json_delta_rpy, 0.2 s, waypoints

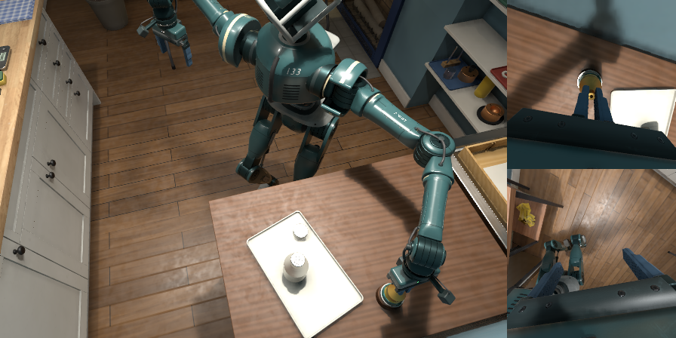R 261 -324 1186, 0 0 -100, 0 -100 0, 110. L 446 647 981, 10 16 -98, 81 -59 -1, 11. Base. Camera 825 452 1918, -41 -33 -85, -60 80 -3

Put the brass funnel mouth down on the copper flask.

{"right": {"position": {"x": 0.4, "y": 0.4, "z": 0.2}}, "left": {"position": {"x": 0.1, "y": 0.3, "z": -2.0}, "rotation": {"roll": -0.3, "pitch": 0.4, "yaw": 0.0}, "grip": 0.21}, "base": {"forward": -0.1, "left": 0.0, "turn_left": 0.0}}
